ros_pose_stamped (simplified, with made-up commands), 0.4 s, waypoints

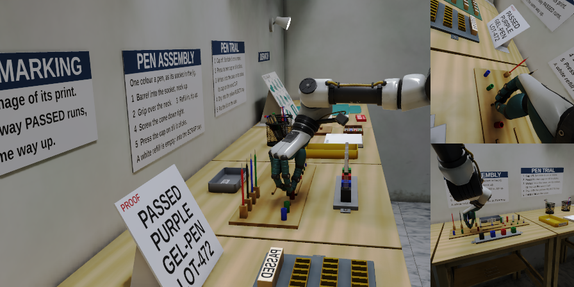R 575 -272 60, 2 4 -100, 60 80 5, 4, tips 15 36 124, 24 54 126, 6 56 125, -10 41 57, -22 41 52. Base. Camera 381 800 394, 33 -92 -20, -94 -33 -5
pose: {position: {x: 0.5748, y: -0.2720, z: 0.0596}, orientation: {x: 0.317, y: 0.948, z: 0.025, w: 0.005}}
gripper: {position: 0.0036}
thumb: {thumb_x: 0.0151, thumb_y: 0.0364, thumb_z: 0.1242}
index: {index_x: 0.0237, index_y: 0.0538, index_z: 0.1257}
middle: {middle_x: 0.0057, middle_y: 0.0561, middle_z: 0.1250}
ring: {ring_x: -0.0097, ring_y: 0.0407, ring_z: 0.0572}
little: {little_x: -0.0216, little_y: 0.0407, little_z: 0.0524}
base: {forward: 0.0000, left: 0.0000, turn_left: 0.000}

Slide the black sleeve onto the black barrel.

pose: {position: {x: 0.5500, y: -0.2813, z: 0.1027}, orientation: {x: 0.317, y: 0.948, z: 0.025, w: 0.005}}
gripper: {position: 0.0000}
thumb: {thumb_x: 0.0162, thumb_y: 0.0470, thumb_z: 0.1209}
index: {index_x: 0.0223, index_y: 0.0482, index_z: 0.1237}
middle: {middle_x: 0.0063, middle_y: 0.0512, middle_z: 0.1233}
ring: {ring_x: -0.0102, ring_y: 0.0418, ring_z: 0.0563}
little: {little_x: -0.0214, little_y: 0.0411, little_z: 0.0516}
base: {forward: -0.0001, left: -0.0002, turn_left: 0.000}
